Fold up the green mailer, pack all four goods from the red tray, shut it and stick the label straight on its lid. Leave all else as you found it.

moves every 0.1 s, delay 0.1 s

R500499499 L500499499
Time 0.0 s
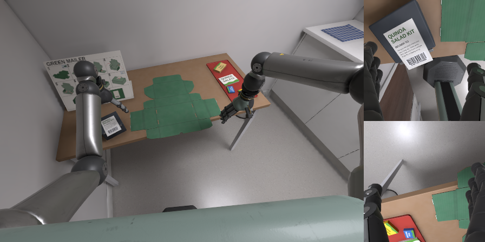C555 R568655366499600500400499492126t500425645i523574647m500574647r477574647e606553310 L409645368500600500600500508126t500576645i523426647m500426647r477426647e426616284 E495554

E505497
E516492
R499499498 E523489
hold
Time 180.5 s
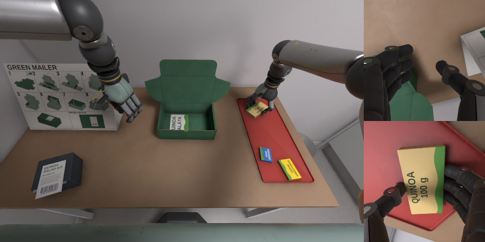C553 R595642381500600500440500580053t500464645i523535646m500535646r477535646e597543310 L447602339500600500411500545034t500527645i523475646m500475647r477475647e391509295 E500552

R499465498
R500454498
R500449498
R499459498
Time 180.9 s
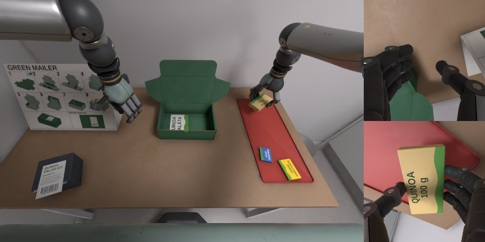C553 R595624381500600500440500580053t500464645i523535646m500535646r477535646e598534308 L447602339500600500411500545034t500527645i523475646m500475647r477475647e391509295 E500552

R499479498
hold
hold
hold
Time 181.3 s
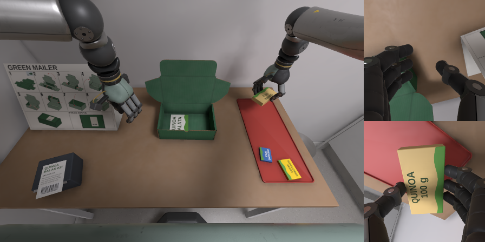C553 R595619381500600500440500580053t500464645i523535646m500535646r477535646e597531308 L447603339500600500411500545034t500527645i523475646m500475647r477475647e391509295 E500552

hold
hold
R500498498
R500498498
hold
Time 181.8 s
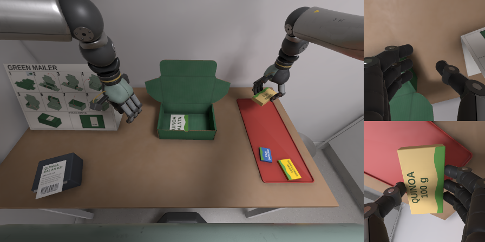C553 R595619381500600500440500580053t500464645i523535646m500535646r477535646e598531308 L447602339500600500411500545034t500527645i523475646m500475647r477475647e391509295 E500552

hold
R487498490500492500500
R474498482500485500500e508490492
R470497479500482500500e508489491
R470497479500482500500e506492493
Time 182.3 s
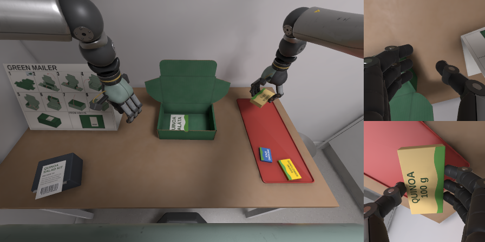C553 R588618377500600500429500571053t500464645i523535646m500535646r477535646e601527304 L447602339500600500411500545034t500527645i523475646m500475647r477475647e391509295 E500552

R470498480500482500500e504494495
R469499479500482500500e502495497
R471498480500483501500e501495498
R471498480499482501500
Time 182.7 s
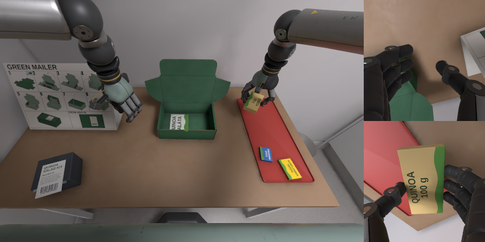C553 R576618368500600501413500549053t500464645i523535646m500535646r477535646e604524302 L447602339500600500411500545034t500527645i523475646m500475647r477475647e391509295 E500552

R470498479499482500500
R470498480500482500500
R471498480500482500500
R469498480500482500500
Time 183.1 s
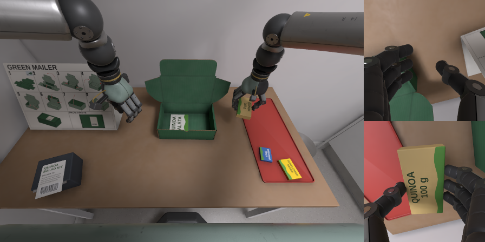C553 R563617360500600500403500524053t500464645i523535646m500535646r477535646e603522302 L447602339500600500411500545034t500527645i523475646m500475647r477475647e391509295 E500552

R467498484500485500500e487495506
R462499488500488501500e480495510
R457499494499493501500
R452500500
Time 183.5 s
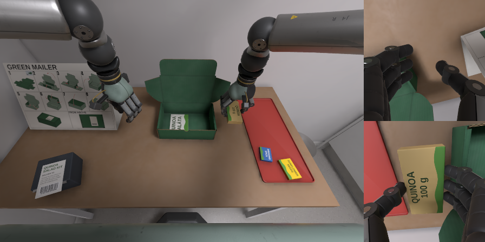C553 R548617354500600500400500503053t500464645i523535646m500535646r477535646e596520306 L447602339500600500411500545034t500527645i523475646m500475647r477475647e391509295 E500552

R450501503500500500500
R448501504
R449501504e456501515
R452503503e457503513
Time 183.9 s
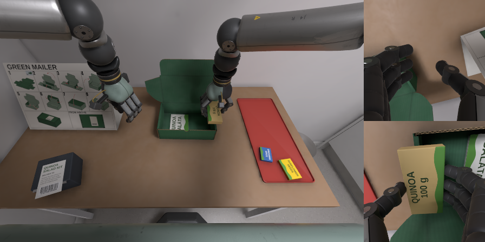C553 R526618356500600500400500502053t500464645i523535646m500535646r477535646e579521313 L447602339500600500411500545034t500527645i523475646m500475647r477475647e391509295 E500552

R465514502
R481528500
R495537500
R501539500
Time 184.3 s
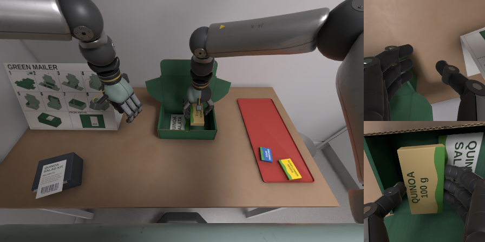C553 R513627357500600499400500502053t500464645i523535646m500535646r477535646e569528317 L448602339500600500411500545034t500527645i523475646m500475647r477475647e391509295 E500552

R502534499
R501526498
R500517499
R500512498
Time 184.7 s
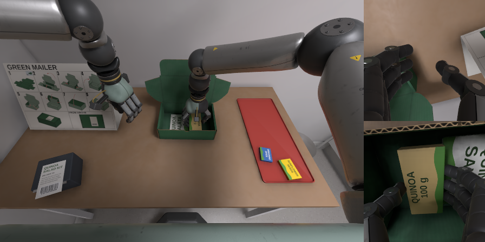C553 R513641357500600499400500503053t500464645i523535646m500535646r477535646e568536319 L447602339500600500411500545034t500527645i523475646m500475647r477475647e391509295 E500552

R501505499
hold
hold
hold
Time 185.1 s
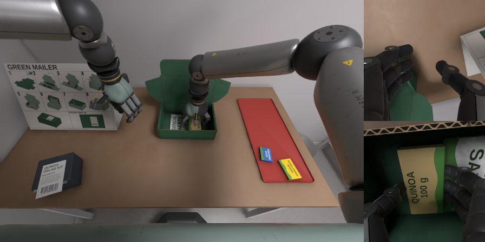C553 R513643357500600500400500503053t500464645i523535646m500535646r477535646e568537319 L447602339500600500411500545034t500527645i523475646m500475647r477475647e391509295 E500552

R501500499t500506499i500497500m500497500r500497500
Rt500499500i500499500m500499500r500499500
Ri500501500m500501500r500501500
hold
Rt500500499i500502500m500502500r500502500
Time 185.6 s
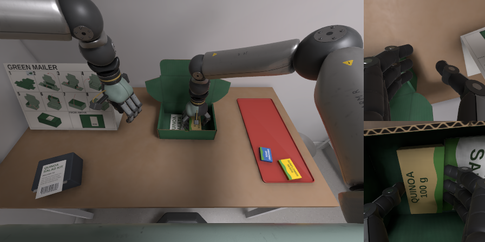C553 R513643357500600500400500503056t500462645i523536646m500536646r477536646e568537319 L447602339500600500411500545034t500527645i523475646m500475647r477475647e391509296 E500552

Rt500499500i500502500m500502500r500502500
Rt500495500i500506500m500506500r500506500
Rt500494500i500507500m500507500r500507500
Rt500496500i500507500m500507500r500507500
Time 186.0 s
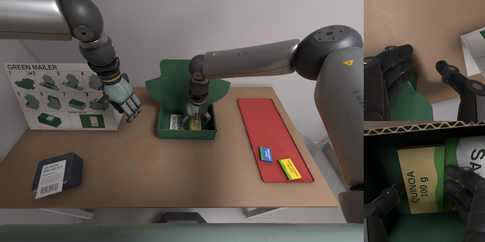C553 R513643357500600500400500503063t500459645i523540646m500540646r477540646e568537319 L447602339500600500411500545034t500527645i523475646m500475647r477475647e391509296 E500552

Ri500505500m500505500r500505500
Ri500504500m500504500r500504500
hold
R500489499i500501501r500501501e497492499
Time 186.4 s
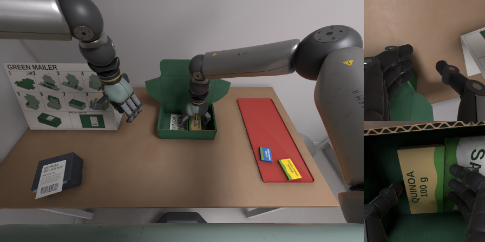C553 R513643357500600500400500503069t500457645i523544646m500544646r477544646e568537319 L447602339500600500411500545034t500527645i523475646m500475647r477475647e391509295 E500552

R500471499m500500501e498481497
R501457500i500497500m500497500r500497500e503473494
R502453499i500496500m500496500r500496500
R509458498
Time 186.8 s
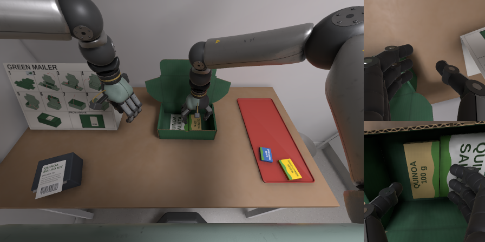C553 R513627357500600500400500502068t500457645i523543647m500543646r477543647e570527317 L447602339500600500411500545034t500527645i523475646m500475647r477475647e391509295 E500552

R521469498
R535481496
R547492494
R555497494
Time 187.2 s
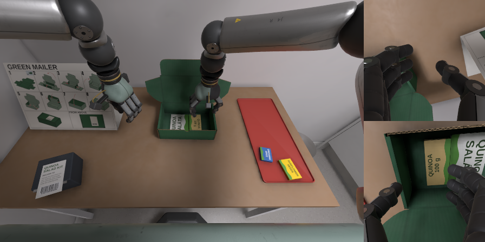C553 R527618356500600500400500503067t500457645i523542647m500542646r477542647e583522312 L447602339500600500411500545034t500527645i523475646m500475647r477475647e391509295 E500552

R555499493e539497483
R554500489t500496500i500503500m500503500r500503500e538498481
R550501483500499500500e538500479
R546504475500498500500i500503500r500503500
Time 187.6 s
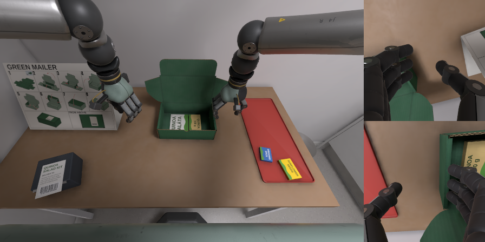C553 R550619351500600500400500502070t500455645i523543647m500543646r477543647e601521303 L447602339500600500411500545034t500527645i523475646m500475647r477475647e391509295 E500552

R542507468500497499500
R541508463500496499500
R539508462500496500500
R539509462499497500500
